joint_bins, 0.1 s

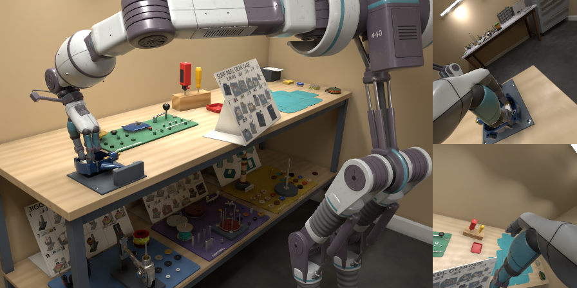R joints 119 21 -63 112 70 -114 81, 597 67 567, 0 0 -100, 100 0 0, 119, tips 21 -14 152, 30 130 154, 6 130 155. L joints 93 93 -103 75 -77 98 5, 292 833 70, 0 0 -100, 90 44 0, 8, tips 21 -38 153, 23 -79 155, 9 -55 88. Torso joints 500. Base. Camera -923 989 584, 83 -42 -37, -44 -90 3

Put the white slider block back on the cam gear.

128 128 128 128 128 128 128 255 128 128 128 128 128 128 128 128 128 128 128 128 128 128 128 128 22 128 128 128 128 128 128 128 128 129 128 128 128 128
